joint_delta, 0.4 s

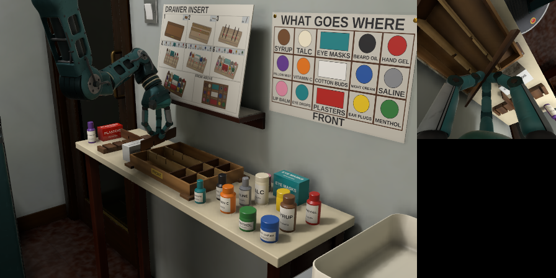R joints -39 8 95 -40 -103 -94, 386 159 919, 0 1 -100, -55 83 1, 1, tips 0 -12 153, 6 3 150, -6 3 150. Torso joints 826. Base. Camera -54 -1131 1335, 41 86 -31, 90 -44 -1

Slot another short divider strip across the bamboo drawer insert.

R596519465496463557513t500523487i479488484m521488484 B500500500
